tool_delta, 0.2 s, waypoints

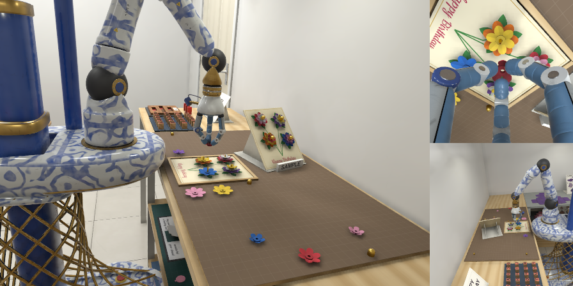R 1 301 919, 0 100 0, 87 0 49, 14, tips 0 -13 145, 13 6 146, -15 9 147. Base. Camera 402, 2 32 95, 100 -7 0

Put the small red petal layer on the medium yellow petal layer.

R510493499500500499486t500501500i496500499m506497497 B500500500
